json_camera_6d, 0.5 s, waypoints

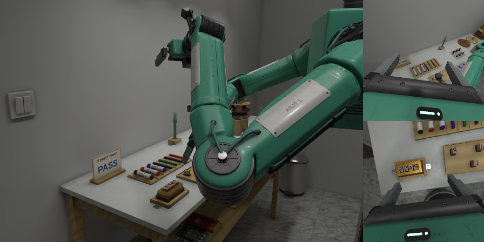R 42 122 1028, -37 82 44, 53 -20 83, 110. L -17 -181 896, -38 17 91, 92 -3 39, 110. Camera 1377, 1 -97 -24
{"right": {"position": [0.042, 0.122, 1.028], "rotation": [-0.766, -0.534, 0.359, 0.527, -0.202, 0.825], "gripper": 0.110}, "left": {"position": [-0.017, -0.181, 0.896], "rotation": [-0.093, -0.984, 0.150, 0.919, -0.027, 0.394], "gripper": 0.110}}

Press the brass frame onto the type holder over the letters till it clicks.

{"right": {"position": [0.049, 0.122, 1.030], "rotation": [-0.763, -0.533, 0.367, 0.535, -0.200, 0.821], "gripper": 0.110}, "left": {"position": [-0.018, -0.180, 0.896], "rotation": [-0.092, -0.984, 0.152, 0.919, -0.025, 0.394], "gripper": 0.110}}
